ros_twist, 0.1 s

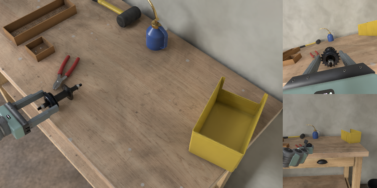R 466 232 50, 64 76 -13, 76 -65 0, 73. Base. Camera 831 -333 867, -6 61 -79, 100 10 0

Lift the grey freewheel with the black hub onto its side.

twist: {linear: {x: -0.004, y: 0.004, z: 0.001}, angular: {x: 0.03, y: 0.01, z: 0.00}}
gripper: {position: 0.096}
cmd_vel: {linear: {x: 0.000, y: 0.000}, angular: {z: 0.00}}
